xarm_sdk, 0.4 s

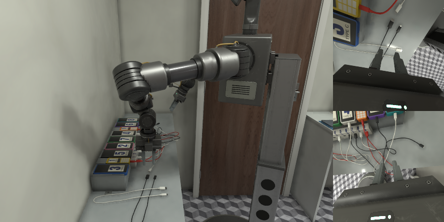R 508 -226 985, 44 25 -86, 50 -87 0, 22. L 389 336 932, 0 0 -100, -87 -50 0, 31. Base. Camera -43 1133 1502, 37 -86 -34, -92 -40 0
right.set_servo_cartesian([508.1, -225.9, 984.6, 179.9, -30.2, 30.1])
right.set_gripper_position(169)
left.set_servo_cartesian([388.9, 335.7, 932.0, -179.8, -0.1, -60.0])
left.set_gripper_position(239)
base.move(0.0, 0.0, 0.0)

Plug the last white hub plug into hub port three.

right.set_servo_cartesian([508.2, -226.0, 984.4, 179.8, -30.2, 30.1])
left.set_servo_cartesian([365.5, 347.0, 906.7, -179.9, 0.4, -87.4])
base.move(-0.1, 0.0, 0.0)
